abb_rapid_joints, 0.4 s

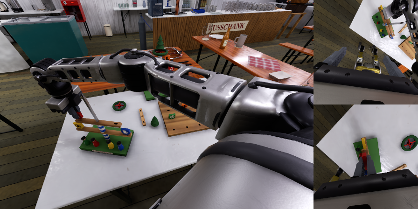R joints 85 -5 -93 40 -91 80 1, 570 24 212, 5 5 -100, 70 -71 0, 9. L joints 135 32 -103 96 -51 98 -118, 385 120 502, 0 0 -100, 0 -100 0, 110. Torso joints 462. Base. Head -38 45. Camera 104 -50 597, 56 -43 -71, -61 -79 0
T_ROB_R: MoveAbsJ [85.1,-5.0,-93.5,40.2,-91.0,80.0,1.0], vmax, fine, tool0;
T_ROB_R: g_MoveTo 9.0;
T_ROB_L: MoveAbsJ [135.0,31.9,-103.3,95.9,-51.5,98.0,-117.8], vmax, fine, tool0;
T_ROB_L: g_MoveTo 110.0;
Set_torso [461.7];
Set_base [0.0,0.0,0.0];
Set_head [-37.7,45.1];

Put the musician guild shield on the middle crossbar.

T_ROB_R: MoveAbsJ [84.3,-6.3,-93.8,37.8,-91.1,79.8,0.0], vmax, fine, tool0;
T_ROB_R: g_MoveTo 0.0;
